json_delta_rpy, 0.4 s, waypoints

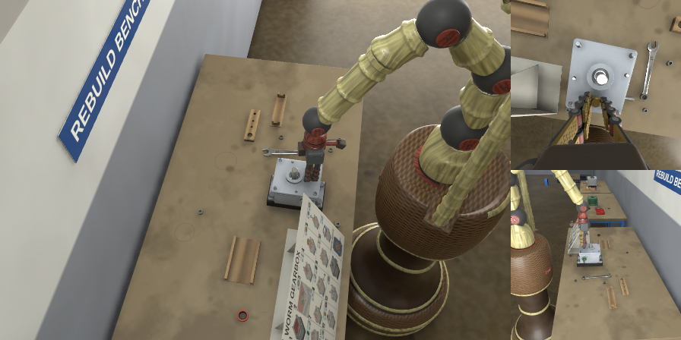R 385 220 165, 0 0 -100, 59 -81 0, 19. Base. Camera 61 962 1465, 32 -43 -85, -84 -54 -4

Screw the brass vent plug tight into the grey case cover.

{"arm": {"position": {"x": -0.9, "y": 0.7, "z": 0.4}, "rotation": {"roll": 0.4, "pitch": 0.2, "yaw": -52.2}, "grip": 0.00}, "base": {"forward": -0.1, "left": 0.1, "turn_left": 0.0}}
